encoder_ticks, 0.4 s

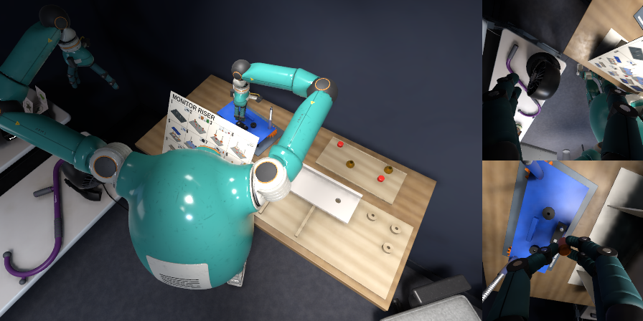R joints 108 53 -84 104 -77 82 80, 449 -92 987, -1 1 -100, -99 14 1, 8, tips 0 -13 145, 12 12 146, -12 12 147. L joints 148 104 -102 104 -61 115 -58, 332 410 1215, -1 -1 -100, 0 -100 1, 126, tips 0 75 145, 12 -74 147, -12 -74 147. Torso joints 465. Base. Camera -335 -225 1876, 53 10 -84, 14 -99 -3
3277,2655,1096,3226,1169,2977,2958,8,0,-13,145,12,12,146,-12,12,147,3737,3235,888,3228,1355,3356,1386,126,0,75,145,12,-74,147,-12,-74,147,465,0,0,2048

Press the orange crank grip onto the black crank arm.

3252,2640,1084,3225,1141,2954,2960,0,0,4,138,12,-2,140,-12,-3,141,3737,3235,887,3228,1355,3356,1386,126,0,75,145,12,-74,147,-12,-74,147,465,0,0,2048
